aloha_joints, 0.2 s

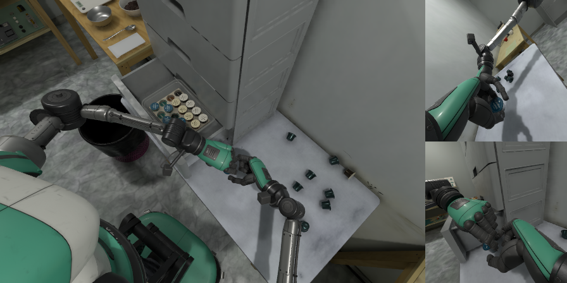R joints 21 43 -22 103 101 -56 -8, 459 -93 126, -29 73 -62, 84 50 19, 22, tips 15 21 124, 15 73 125, 7 43 73, -10 41 62, -21 39 58. L joints 70 37 -80 110 67 -33 -17, 452 -85 132, 28 -29 -92, -8 94 -32, 13, tips 16 -27 124, 16 -65 125, 6 -43 65, -10 -41 58, -21 -41 52. Torso joints 234. Base. Camera 235 -205 850, 33 28 -90, 60 -80 -3
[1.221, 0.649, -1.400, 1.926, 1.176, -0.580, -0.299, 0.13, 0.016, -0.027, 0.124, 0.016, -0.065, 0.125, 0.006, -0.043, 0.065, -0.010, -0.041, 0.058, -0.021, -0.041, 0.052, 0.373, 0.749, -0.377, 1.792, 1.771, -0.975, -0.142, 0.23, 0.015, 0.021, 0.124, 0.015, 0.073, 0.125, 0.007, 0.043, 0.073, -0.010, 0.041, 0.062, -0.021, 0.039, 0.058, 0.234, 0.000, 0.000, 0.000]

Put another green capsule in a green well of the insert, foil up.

[1.221, 0.649, -1.399, 1.926, 1.177, -0.580, -0.299, 0.00, 0.017, -0.037, 0.122, 0.016, -0.056, 0.123, 0.006, -0.043, 0.064, -0.010, -0.041, 0.057, -0.021, -0.041, 0.051, 0.374, 0.750, -0.377, 1.793, 1.771, -0.976, -0.140, 0.23, 0.015, 0.021, 0.124, 0.015, 0.073, 0.125, 0.007, 0.043, 0.074, -0.010, 0.041, 0.064, -0.021, 0.039, 0.060, 0.234, 0.000, 0.000, 0.000]
